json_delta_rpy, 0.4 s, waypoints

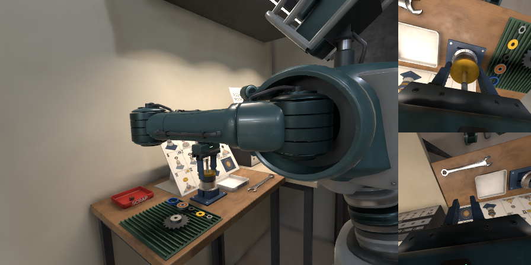R 408 -242 1070, 0 -1 -100, -1 100 -1, 26. L 442 16 974, 0 0 -100, -2 100 0, 60. Base. Camera -59 558 1227, 70 -71 -13, -72 -70 -6

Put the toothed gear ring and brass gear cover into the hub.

{"right": {"position": {"x": -0.4, "y": -0.1, "z": 0.2}}, "left": {"position": {"x": 0.1, "y": 0.2, "z": -5.3}, "rotation": {"roll": 0.0, "pitch": 0.0, "yaw": 0.1}, "grip": 0.63}, "base": {"forward": -0.1, "left": 0.1, "turn_left": 0.0}}
